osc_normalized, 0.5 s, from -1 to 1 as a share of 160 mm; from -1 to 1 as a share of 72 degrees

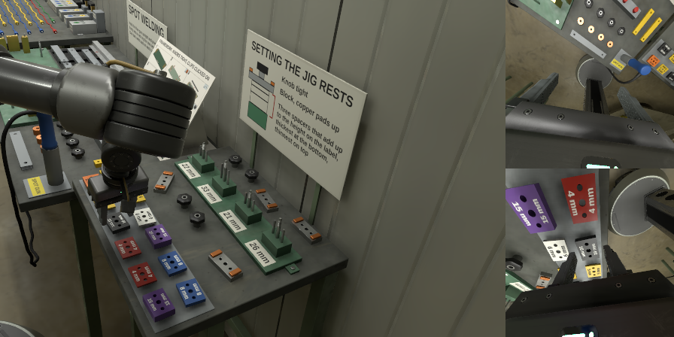R 334 -351 50, 7 26 -96, -97 26 0, 50. L 352 160 349, 0 0 -100, 0 -100 0, 110. Base. Camera -126 -1008 683, 70 48 -53, 61 -79 10

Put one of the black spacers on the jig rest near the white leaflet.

[0.028, 0.054, -0.146, 0.005, -0.004, -0.007, 0.09, 0.000, 0.000, 0.000, 0.000, 0.000, 0.000, -1.00, 0.000, 0.000, 0.000]
